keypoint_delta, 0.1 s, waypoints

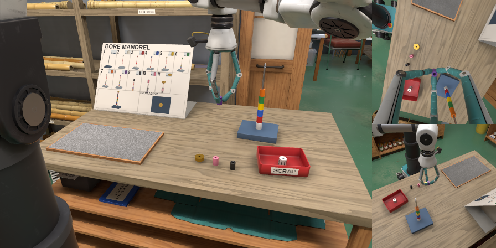R 95 286 766, 0 100 0, 46 0 89, 11, tips 0 -11 199, 11 6 199, -10 6 199. Camera 1210, -1 43 90, 100 2 0

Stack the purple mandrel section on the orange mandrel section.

R584392542504500508495501489t500515495i478487491m519490492
